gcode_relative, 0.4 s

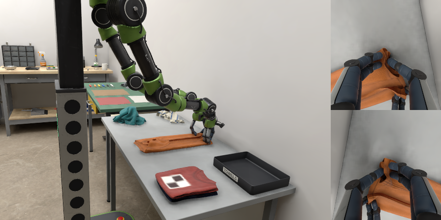R 629 -61 818, 0 0 -100, -85 -53 0, 10, tips 0 -12 142, 12 14 144, -12 15 144. L 628 59 818, -1 0 -100, 85 -53 0, 10, tips 0 12 142, 12 -15 144, -12 -15 144. Base. Camera -185 -1202 1372, 40 88 -27, 91 -40 5

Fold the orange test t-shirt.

T1 G91 G1 X-4.2 Y-1.9 Z0.3 A0.0 B0.0 C0.0 S0.5
T1 M100 (thumb) 0.0 2.5 -0.5
T1 M100 (index) 0.0 -3.6 0.0
T1 M100 (middle) 0.0 -3.1 -0.8
T2 G91 G1 X-4.2 Y2.5 Z-0.4 A0.0 B0.0 C0.0 S0.4
T2 M100 (thumb) 0.0 -2.3 -0.5
T2 M100 (index) 0.0 3.1 -0.6
T2 M100 (middle) 0.0 4.2 -0.6
